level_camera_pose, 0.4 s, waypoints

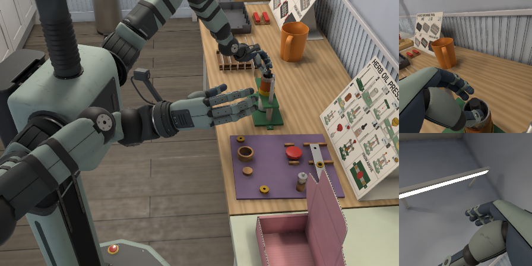R 58 428 603, 87 -11 48, 40 -42 -81, 81, tips 13 -10 103, 18 89 104, 3 90 105, -11 90 102. L 240 843 1325, 60 77 -21, -35 2 -93, 25, tips 12 -20 104, 20 -58 105, 5 -58 105, -8 -34 55. Base. Camera 1032, -1 65 76, 100 1 0
R514607401587489548540458419081t500500500i500500500m500500500r500500500 L560711581560577479465502407025t500500500i500500500m500500500r500500500 B500500500

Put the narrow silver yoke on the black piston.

L559701572553582478452507412025
